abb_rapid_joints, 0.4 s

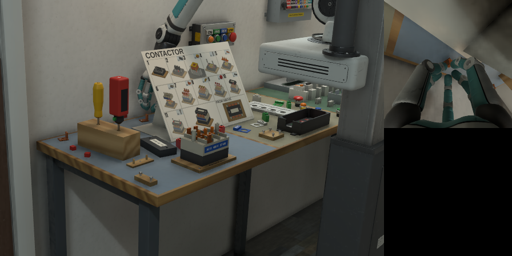R joints -7 58 87 29 32 -90, 659 144 52, 7 27 -96, 28 92 28, 16, tips 0 -16 147, 21 -7 147, 9 13 147, -9 13 147, -21 -7 147. Torso joints 784. Base. Camera -649 1371 548, 64 -71 -30, -73 -68 4
MoveAbsJ [-7.5,58.3,86.6,28.8,32.2,-89.7], vmax, fine, tool0;
g_MoveTo 15.7;
Set_thumb [0.0,-16.0,146.7];
Set_index [21.3,-7.3,146.5];
Set_middle [9.2,12.6,146.9];
Set_ring [-9.2,12.9,146.5];
Set_little [-21.5,-6.9,146.5];
Set_torso [783.8];
Set_base [0.0,0.0,0.0];

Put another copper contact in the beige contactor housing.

MoveAbsJ [-8.1,62.0,84.2,30.1,30.9,-89.8], vmax, fine, tool0;
g_MoveTo 15.2;
Set_thumb [0.0,-16.5,146.4];
Set_index [21.0,-7.3,146.4];
Set_middle [9.3,11.9,146.1];
Set_ring [-9.1,12.7,147.2];
Set_little [-20.8,-7.2,146.5];
Set_base [-0.1,0.0,0.0];
